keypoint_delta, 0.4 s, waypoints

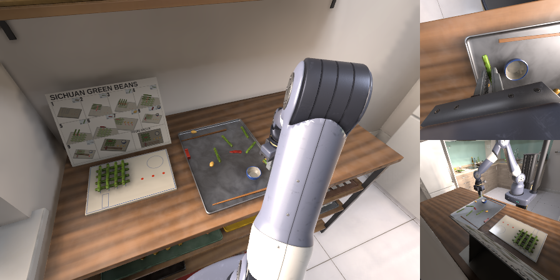R 236 612 489, 0 100 -1, -88 0 -47, 10. Base. Camera 674, 0 70 72, 100 0 0

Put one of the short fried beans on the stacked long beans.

R410470490493500503507500497 B500500500
